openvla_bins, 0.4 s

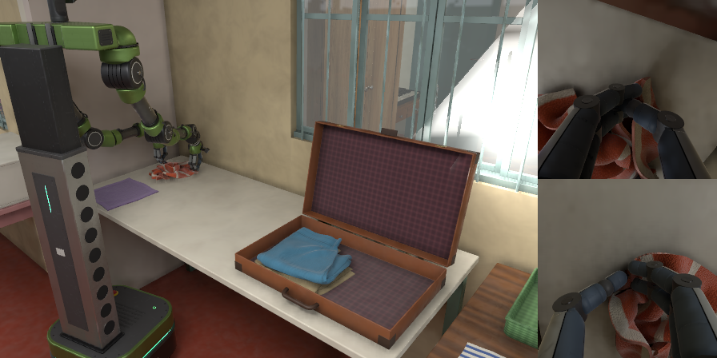R -396 -59 2470, -3 94 34, -38 30 -87, 2, tips 0 -9 142, 12 10 144, -12 10 145. L -597 -98 2515, -2 90 43, 52 -36 77, 0, tips 0 -8 139, 12 7 142, -12 8 142. Base. Camera 1699, -2 -92 -39

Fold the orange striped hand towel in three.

127 128 126 127 128 129 0 128 138 121 128 119 123 128 120 123 128 128 128 128 128 128 0 128 128 128 128 128 128 128 128 128 128 128 128
